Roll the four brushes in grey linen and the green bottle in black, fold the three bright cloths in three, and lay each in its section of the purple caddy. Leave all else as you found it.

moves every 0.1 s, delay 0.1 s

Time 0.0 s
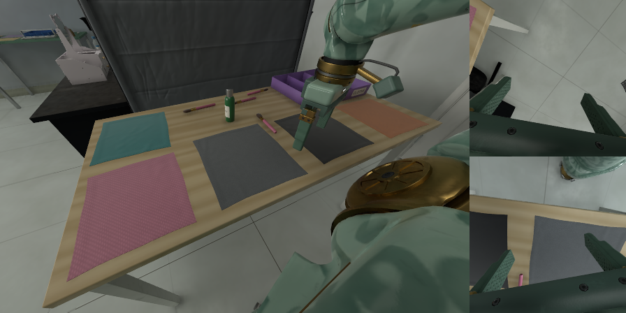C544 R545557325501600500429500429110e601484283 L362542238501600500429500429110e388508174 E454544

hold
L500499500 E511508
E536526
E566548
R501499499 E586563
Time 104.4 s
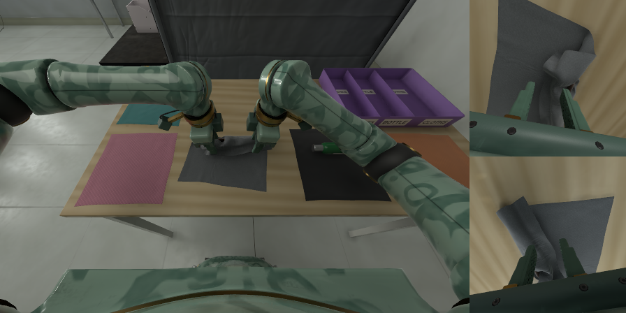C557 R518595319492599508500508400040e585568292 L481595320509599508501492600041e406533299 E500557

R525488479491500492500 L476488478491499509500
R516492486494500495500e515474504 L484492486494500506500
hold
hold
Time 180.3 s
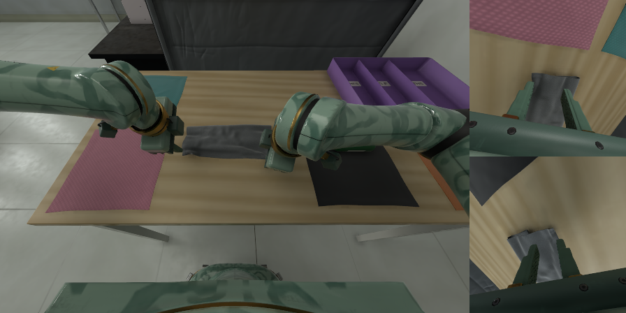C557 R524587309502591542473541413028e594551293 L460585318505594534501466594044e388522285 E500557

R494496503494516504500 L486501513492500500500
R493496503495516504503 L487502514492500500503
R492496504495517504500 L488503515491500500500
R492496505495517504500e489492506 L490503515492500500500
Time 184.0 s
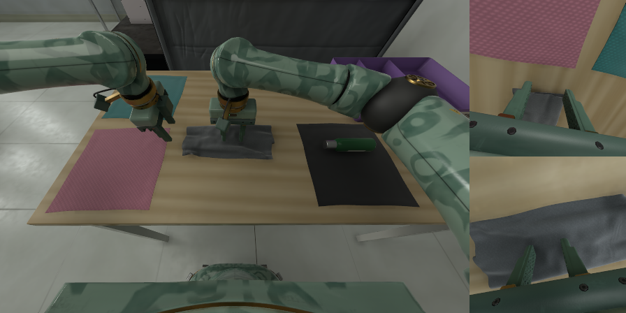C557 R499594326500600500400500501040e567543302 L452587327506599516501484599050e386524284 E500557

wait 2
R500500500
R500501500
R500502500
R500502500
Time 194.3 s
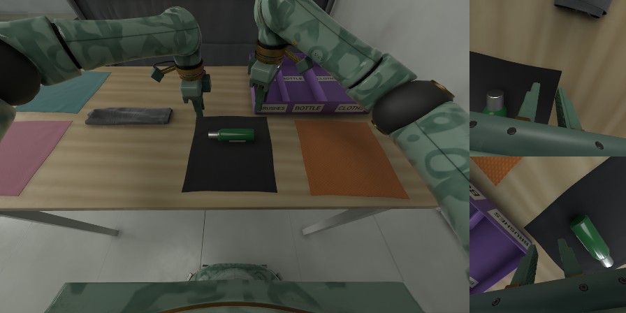C557 R520578346500600500462500407033e572545301 L473591351500600500501500600026e420527302 E500557

R493502504500482500500e490501501 L506510505500500500500
R494502504501482500497e492500501
R494501504501481500500
R494503505501483500497 L499500499
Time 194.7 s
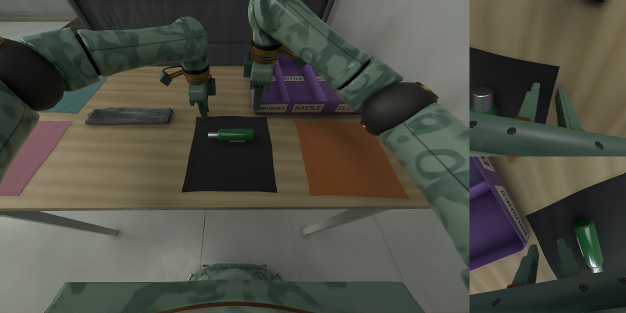C557 R517579348500600500490500401030e567546302 L474594352500600500501500600026e422529303 E500557

R493509507501490500500
R493514508500497500497
R493519507
R494521506
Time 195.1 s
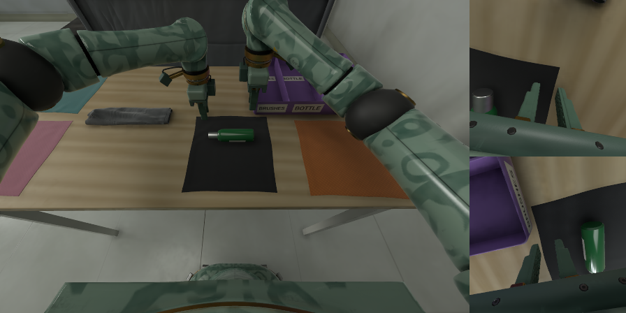C557 R514585352500600499499499400024e561550302 L474594352500600500501500600026e422529303 E500557

R497519503
R499516500
R500513499
R500511500
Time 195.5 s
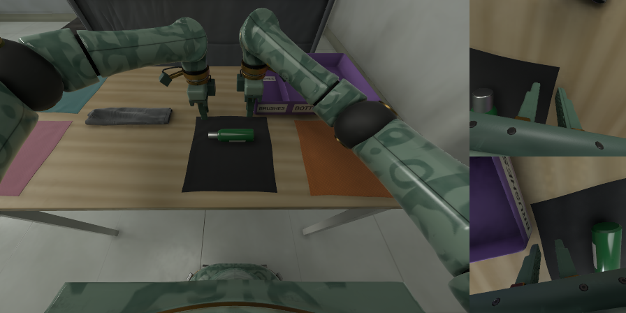C557 R513593352500600500499500400024e560554300 L474594352500600500501500600026e422529303 E500557

R500506500
R500502499
hold
hold
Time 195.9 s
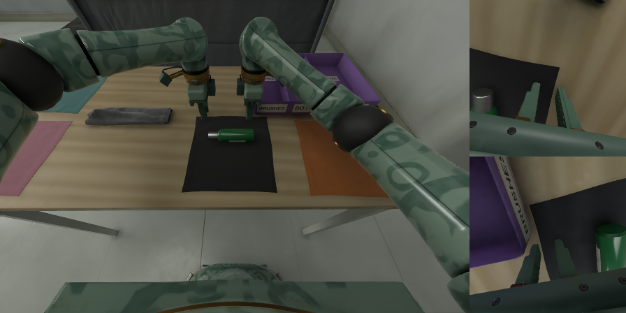C557 R513595352500600500499500400024e560555300 L474594352500600500501500600026e422529303 E500557

R500502500 L500502500500500500497
R500505500 L500505501
R500506500 L501506501
R500506501 L501506500
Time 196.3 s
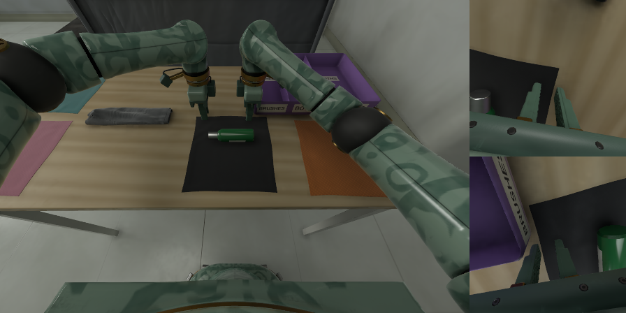C557 R513596353500600500499500400024e560556300 L474596353500600500501500600023e423530303 E500557

R500506500 L500506500
R500506500500500500496 L500506501500500500497
R501503499 L500503500
R501501498500500500496 L500500498500500500497
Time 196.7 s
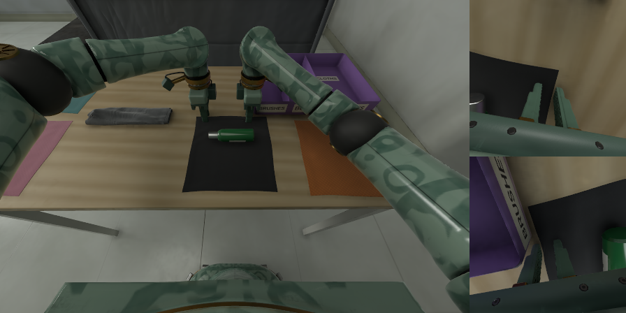C557 R513598353500600500499500400020e559558300 L474598353500600500501500600020e423532303 E500557

hold
R500501499500500500497 L500501499500500500497
R500501498 L500501498
R500501498500500500497 L500501498500500500497
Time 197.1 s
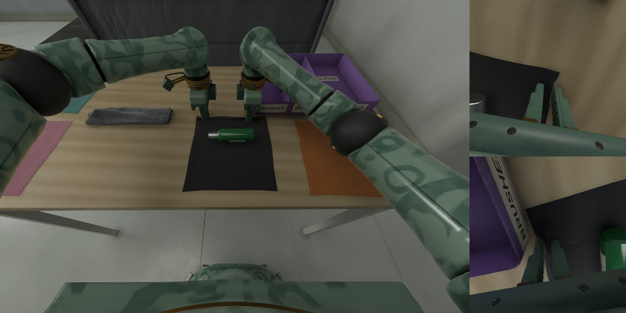C557 R513599353500600500499500400013e559558300 L474598353500600500501500600014e423532303 E500557

L500501498
R501501498500500500495 L500501498500499500494
R501501497500500500495 L500501496500500500494
R501501496 L499501496
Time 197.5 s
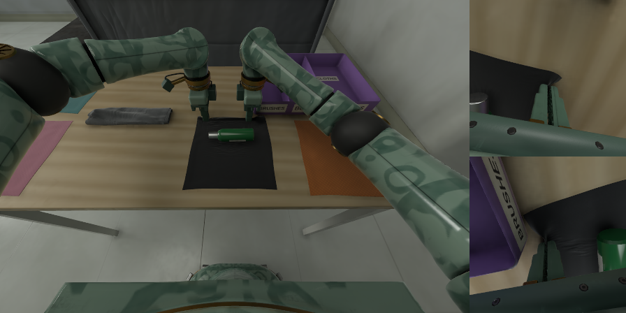C557 R513599352500600500499500400002e560558299 L475598352500600500501500600004e422532303 E500557

L499501497
hold
R500501499
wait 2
R500492498502500500500 L500492497502500500500
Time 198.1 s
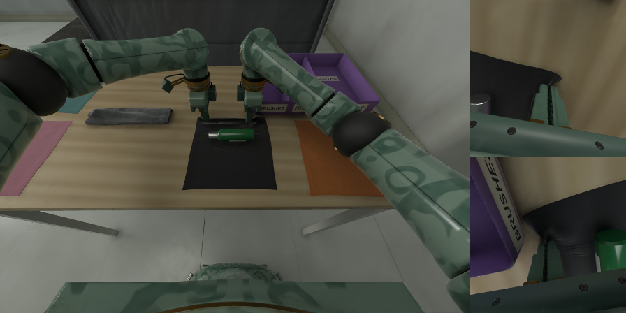C557 R513599351500600500499500400002e561558299 L475598351500600500501500600004e422532303 E500557

R501482496504500500500 L500483495504500500500
R501475492508500500500 L500475491507500500495
R501474487511500500500e518498499 L500474487510500501500
R501474482512501500500 L501474481512500500500
